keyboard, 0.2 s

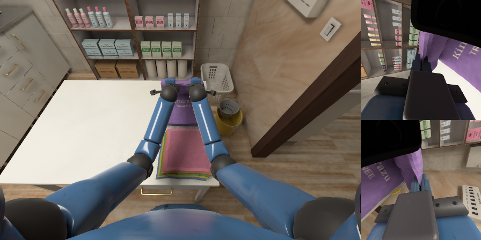R 79 586 667, 1 47 88, 1 -88 47, 8. L -50 587 668, 1 46 89, -1 89 -46, 8. Base. Head 0 55. Camera 1582, 0 82 57, 100 0 0

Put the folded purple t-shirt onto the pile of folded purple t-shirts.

R> f18 s19 x4 L> f17 s19 x1
